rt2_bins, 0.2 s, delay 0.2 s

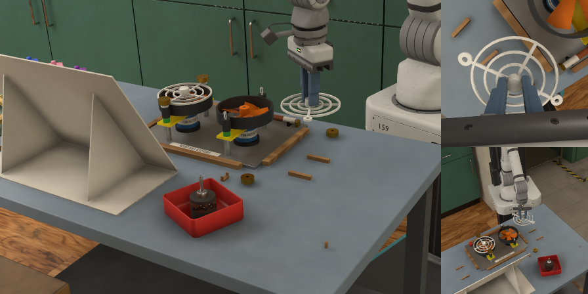R 446 -30 119, 1 0 -100, -36 -93 0, 20. Base. Camera 1481 894 699, -58 -68 -44, -74 67 -7

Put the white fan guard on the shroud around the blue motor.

0 145 99 136 127 127 110 255 128 128 128
